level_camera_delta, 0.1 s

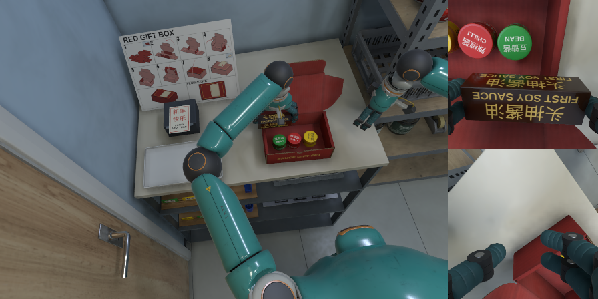R 335 784 509, -18 98 6, -56 -5 -83, 32, tips 0 -25 145, 12 24 147, -12 24 147. L 69 807 543, 0 99 12, -100 0 -5, 104, tips 0 62 146, 12 -59 147, -12 -59 147. Base. Camera 929, -10 87 47, 99 12 0

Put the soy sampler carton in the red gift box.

R500500500500500500501t500500500i500500500m500500500 L553513511500500500485t500489501i500508501m500510501 B500500500
